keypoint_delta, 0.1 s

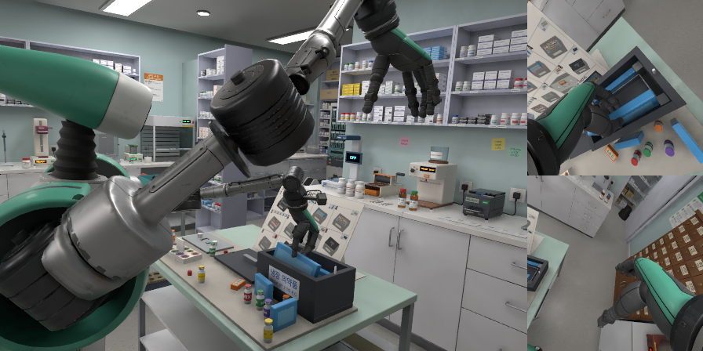R 238 -33 669, 0 100 0, 93 1 38, 96, tips 15 -12 123, 21 106 124, 4 106 125, -13 107 122, -28 104 102. L 115 369 978, -30 94 -16, -73 -33 -59, 13, tips 15 -32 124, 23 -60 126, 6 -60 125, -10 -42 56, -22 -42 51. Base. Camera 523, 1 15 99, 100 -4 0

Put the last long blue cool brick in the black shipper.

R500500500 L496512509513502497495495481t502478492i499511496m499511495r500500500l501501501 B500500500
